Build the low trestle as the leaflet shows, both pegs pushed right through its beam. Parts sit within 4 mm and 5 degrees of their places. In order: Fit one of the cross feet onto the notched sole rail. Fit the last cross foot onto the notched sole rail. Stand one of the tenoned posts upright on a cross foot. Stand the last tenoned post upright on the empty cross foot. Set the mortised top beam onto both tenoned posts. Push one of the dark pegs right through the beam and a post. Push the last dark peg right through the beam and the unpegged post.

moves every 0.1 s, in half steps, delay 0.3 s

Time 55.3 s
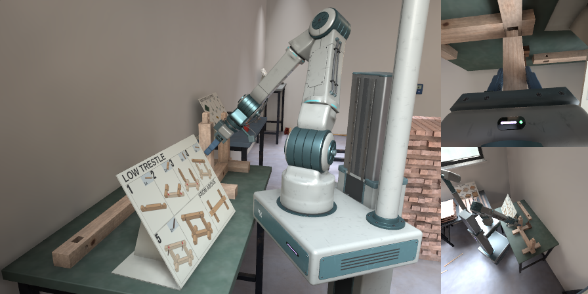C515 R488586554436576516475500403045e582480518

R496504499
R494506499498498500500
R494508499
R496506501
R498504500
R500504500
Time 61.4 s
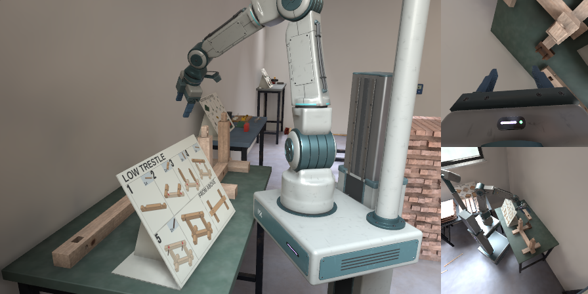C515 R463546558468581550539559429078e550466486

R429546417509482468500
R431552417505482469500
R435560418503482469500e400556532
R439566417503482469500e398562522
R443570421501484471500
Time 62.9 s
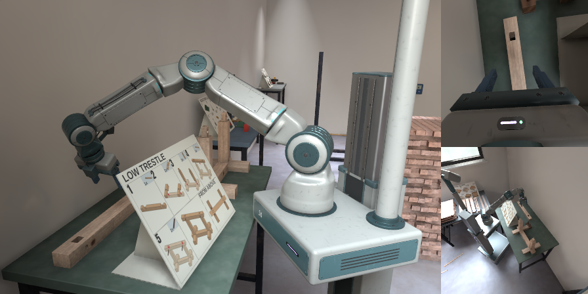C515 R413596494511585552595506470079e481512496

R499504496
R500500500498500500500
hold
hold
R503510504
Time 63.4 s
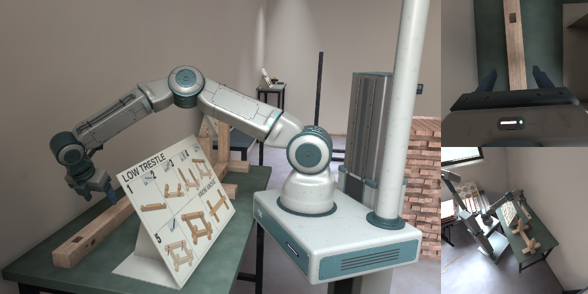C515 R410604488513585552597500474079e476520491

R505526505
R506548509
R508562511
R508562511e490532512
R506554511500498500500e492530514
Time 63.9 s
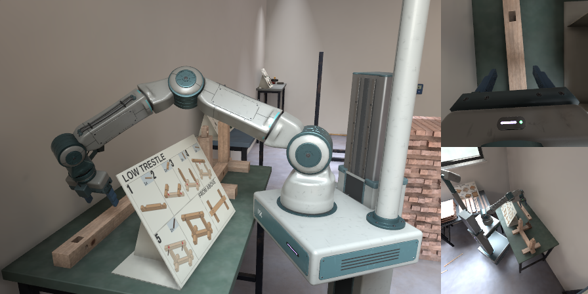C515 R411607489513585551597500474079e476520492

R504542511
R504532510
R503522508
R503514506
R500506502
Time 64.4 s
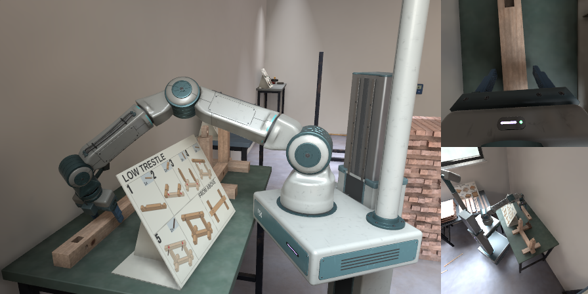C515 R412622492513585551597500475079e473528494

R500502500
hold
R500500500500500500460
R500500500500500500460
R500500500500500500460
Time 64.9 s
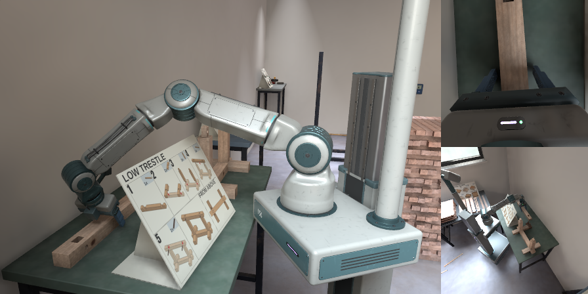C515 R413625493513585551597500475079e473529495

R500500500500500500490
R500500500500500500490
R500500500500500500490
hold
hold
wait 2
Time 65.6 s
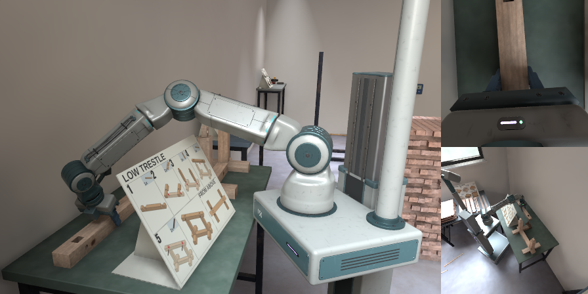C515 R413625493513585551597500475050e473530495

R500490500
R500480500
R503460504
R508442509
R518424521e528448521
R529416536
R541412550
R551410558
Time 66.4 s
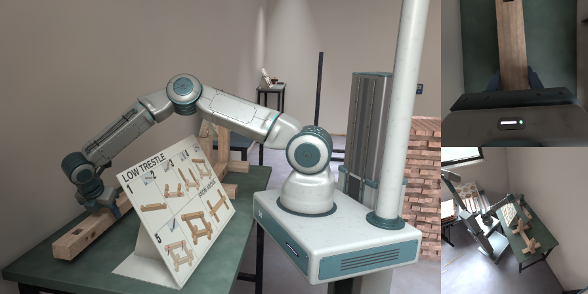C515 R413618494513585551597500475050e475524496

R556412565e570426539
R557414569e573432536
R559416573e578432529
R561418572e581434520
R564422574e582440516
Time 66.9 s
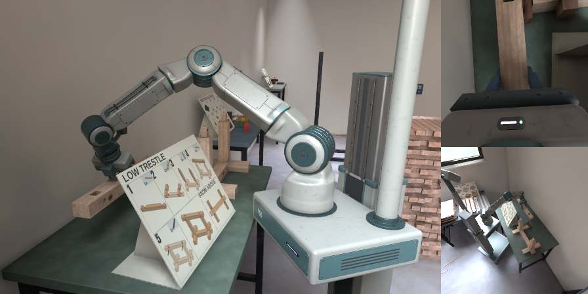C515 R425595507513585551597500475050e490504505

R564426576
R565430580
R567432580
R569436583502500500500
R572442585e576466493
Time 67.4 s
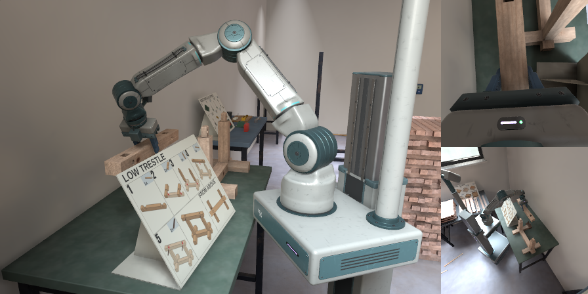C515 R442574528513585551597500475050e513487511

R574448585
R574454588
R575460590
R577468590
R579476592e544490498
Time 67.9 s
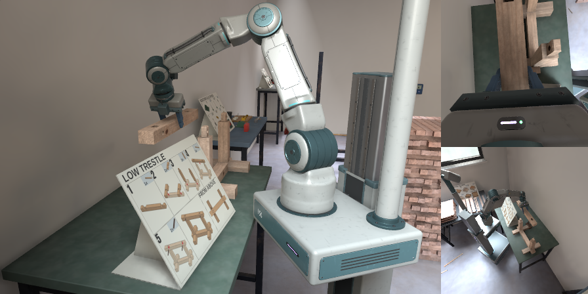C515 R461558551513585551597500476050e534476509

R579482592e542496507
R577490590e535500512
R569500583
R556510567502500500500
R543514549
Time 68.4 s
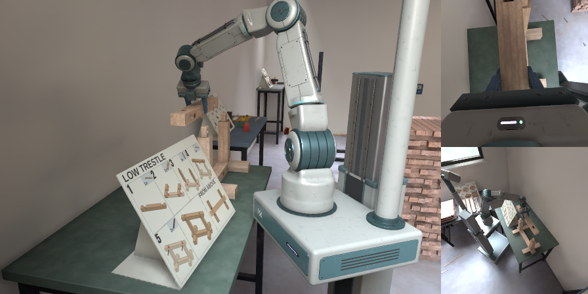C515 R482551576513585551597500476050e548472508

R525514528
R510512512
R503508504
hold
hold
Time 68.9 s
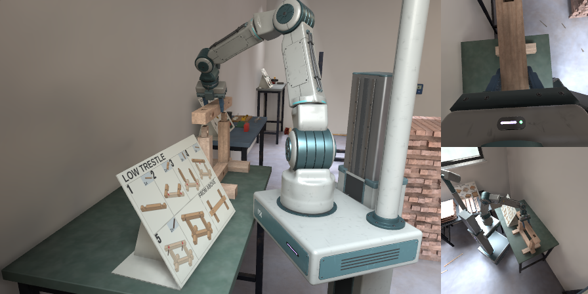C515 R495553592513585551597500476050e553474512

hold
R500500498
R502504498
R502508498
R501510496
R501508496
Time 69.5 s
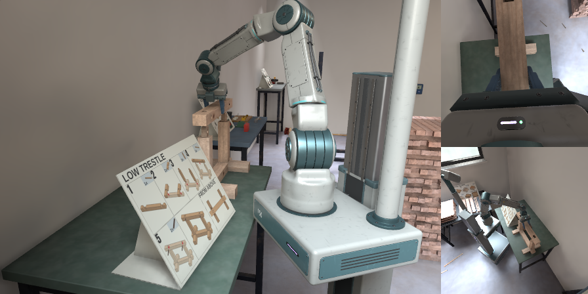C515 R496555593513585551597500476050e553474512

R500506498
R500506498498500498500
R500506498
R500506500500500500500
R500506500
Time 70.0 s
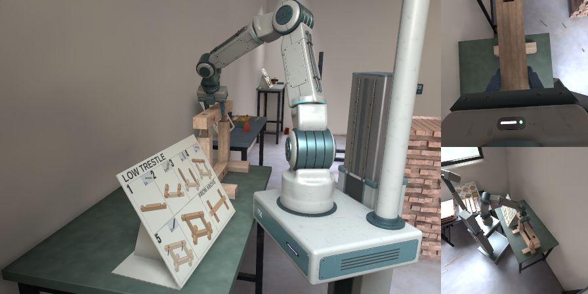C515 R496557592513585551597500476050e553474513

R500506498
R502508498
R502508500
R500508500
R500508500
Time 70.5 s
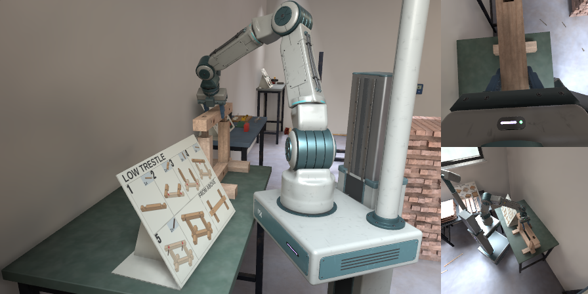C515 R496560592513585550597499476050e552475514

R502508498
R502508498
R500508498e504504510
R500508500
R502508500
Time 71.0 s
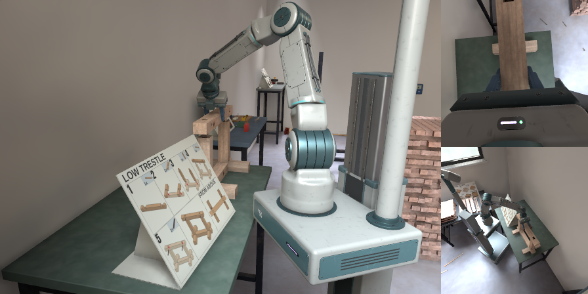C515 R496563592513585550597499476050e552475515

R500506498
R500506498
R500508500
R500508500
R500508500
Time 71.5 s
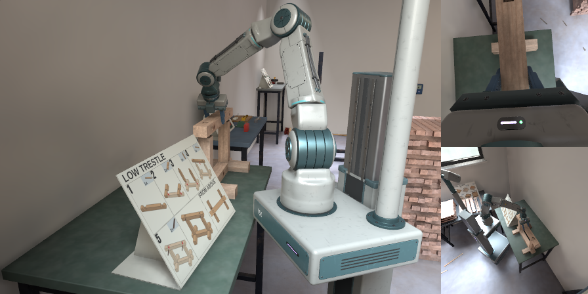C515 R496565592513585550597499476050e552476517

R502508498
R502506498
R500502498
hold
hold
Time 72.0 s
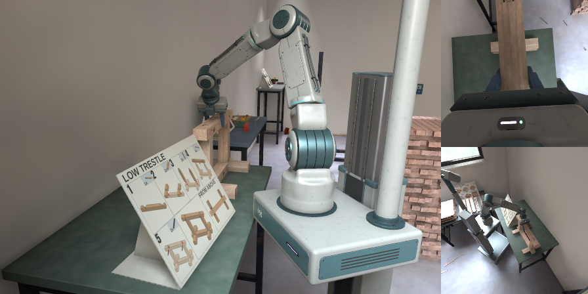C515 R496568592513585550597499476050e552477518

R500498500500500500500
hold
hold
hold
R500500500500500500524
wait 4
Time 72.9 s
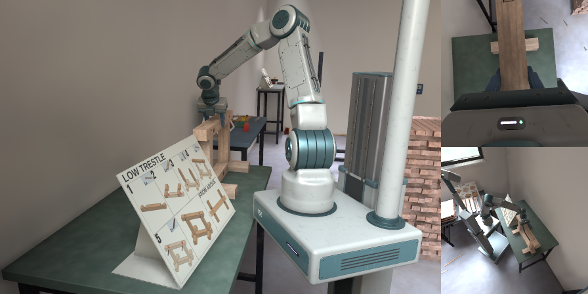C515 R496568592513585551597500475067e552477518

hold
R499492496
R499482494
R494468491500502500500
R488456488501506504497
R469448485504516510500
R449446485507526515496
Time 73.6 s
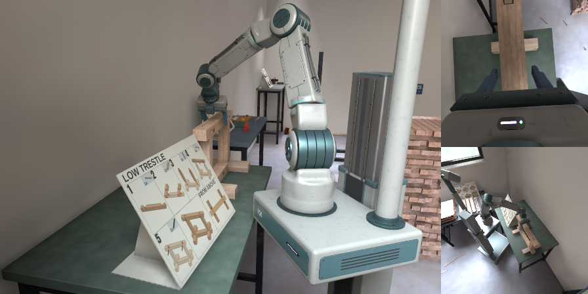C515 R496566591513585550597500475074e552476517

R427454486510538521500
R414462487513550526495e452516517
R408472484514554532500
R410478483514556534495
R415484480516558534500
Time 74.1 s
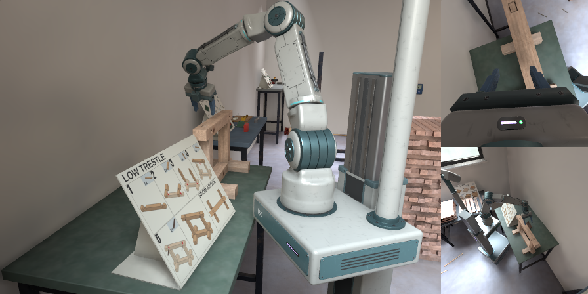C515 R482552587514584552587515453062e547475513

R419488480516558534495
R427494478516556536500
R433500477517554538495e447524501
R441506474517554538500e451524498
R447512473517556538496e450522493
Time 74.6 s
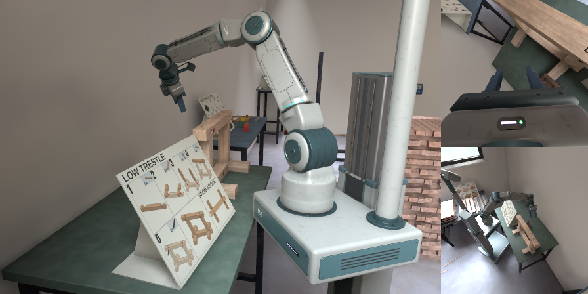C515 R459547582517581556542545421052e530481516

R452516470519556537500e453520488
R458522467519554537495e457518487
R464528466519552537500
R471534464519552539500
R477540463519554539500
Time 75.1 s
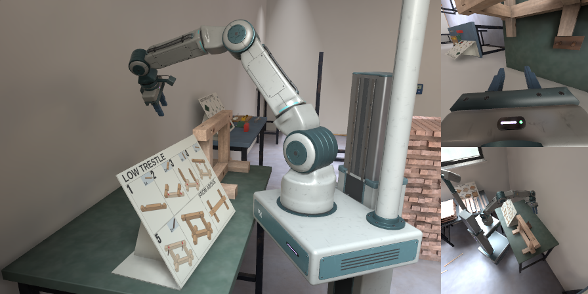C515 R444550575520578560480563425038e516487515

R483544460519552539500
R489552459519552541500
R494556456519552541500e479508485
R502562455519550541500
R508568454519550541500
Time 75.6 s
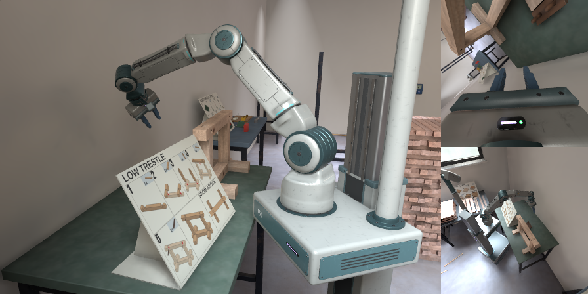C515 R437561565523574563428556460038e506491510

R516572451522550543500
R518576450522550543500
R520572454519544537500e477514484
R521564460514536532500
R517548471510526525500
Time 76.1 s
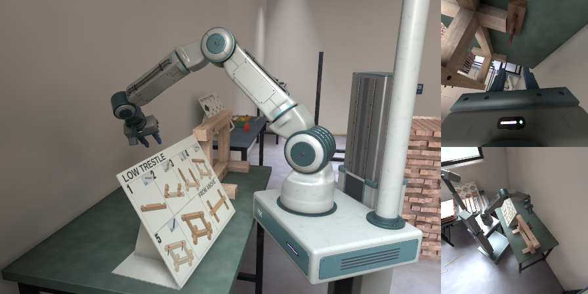C515 R439579552525570567404525510038e500493504

R511530482507518515500
R506514491503510508500
hold
hold
hold
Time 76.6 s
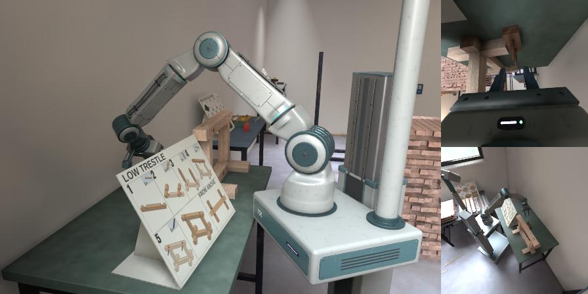C515 R444592544527569567407500537038e495496500

R501508508
R507516517
R513528528502500498500
R516538536
R517540538
R514534536e496520525
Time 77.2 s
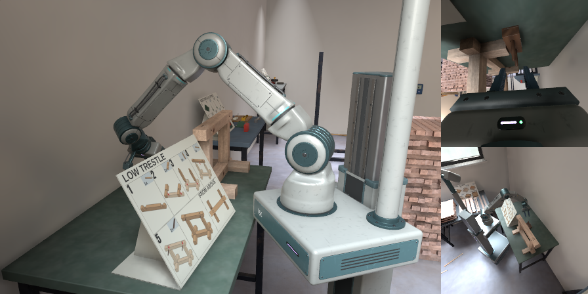C515 R445594546527569567407500538038e495497501

R513528526
R507522519500500500500
R506516511
R503510508
hold
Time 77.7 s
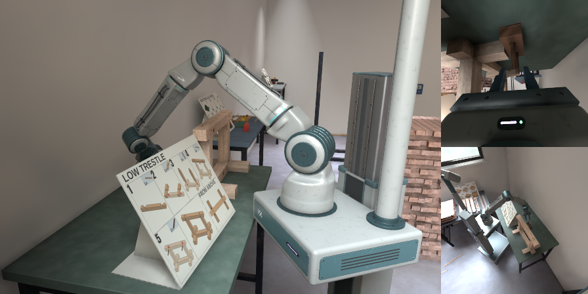C515 R449604555528568568407500538038e493502506

hold
R500500500500500500462
hold
hold
hold
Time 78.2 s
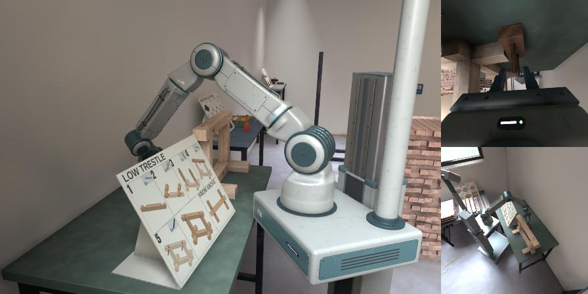C515 R449606557528568568408501538038e493503507

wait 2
R500492500
R500480500
R502462500
R507446503500500502500
R514426508503502506500
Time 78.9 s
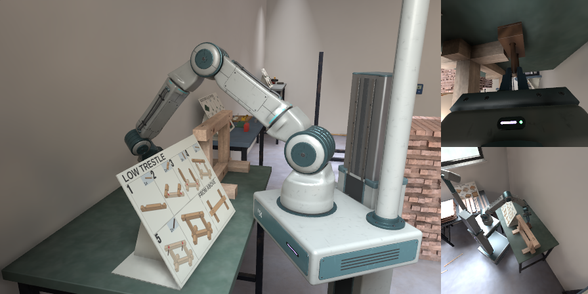C515 R449605557528568568408501538011e493503507

R522410512503502508500e553442491
R533402515504504511500e569434488
R544400519505504515500
R552400521505504519500
R559402524506504523500
